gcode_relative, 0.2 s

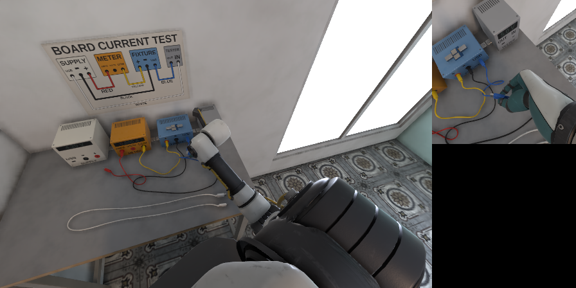R 466 -281 90, 38 58 -72, 21 -81 -55, 0, tips 14 38 125, 16 57 126, 7 45 63, -10 43 55, -22 42 51. Base. Head -40 49. Camera 52 -54 685, 50 -42 -75, -64 -77 0

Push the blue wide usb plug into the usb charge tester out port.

G91 G1 X-4.0 Y-20.1 Z-2.5 A7.7 B0.7 C-11.6 S0.0
